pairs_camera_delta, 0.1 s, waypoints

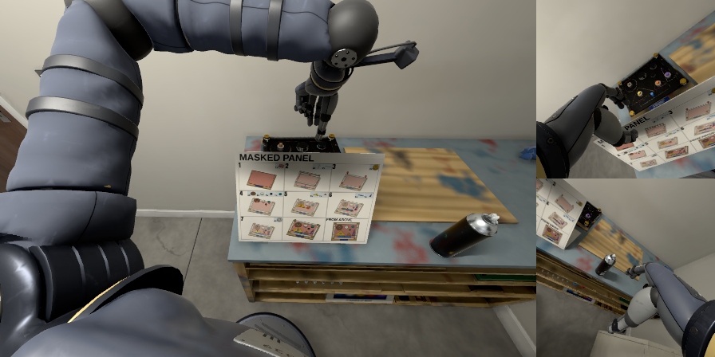R 576 164 196, 0 65 76, 11 -75 65, 96, tips 15 -12 123, 24 106 124, 6 106 125, -10 40 66, -21 38 59. L 115 -121 464, 0 71 71, 2 71 -71, 52, tips 15 -14 124, 23 -80 125, 7 -80 126, -10 -40 66, -21 -40 60. Base. Head 26 49. Camera 1498, 0 -66 -75

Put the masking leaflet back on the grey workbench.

done
